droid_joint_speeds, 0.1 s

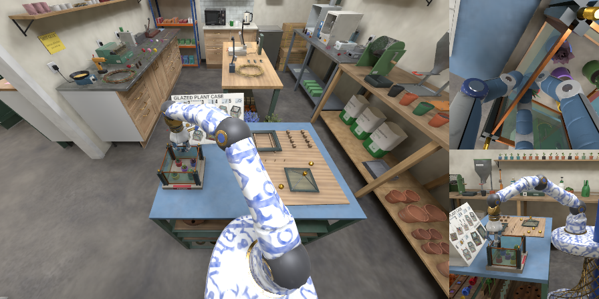R joints -23 52 30 61 -27 71 -129, 542 364 1011, 5 0 -100, -100 0 -5, 0, tips 0 -10 147, 6 4 145, -5 3 145. Torso joints 583. Base. Head 0 49. Camera 18 151 1605, 66 0 -75, 0 -100 0

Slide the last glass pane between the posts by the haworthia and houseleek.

[0.00, 0.00, 0.00, 0.00, 0.00, 0.00, 0.00, 0.98, 0.000, -0.054, 0.024, 0.054, 0.031, 0.039, -0.058, 0.032, 0.040, 0.000, 0.000, 0.000, 0.00, 0.00, 0.00]
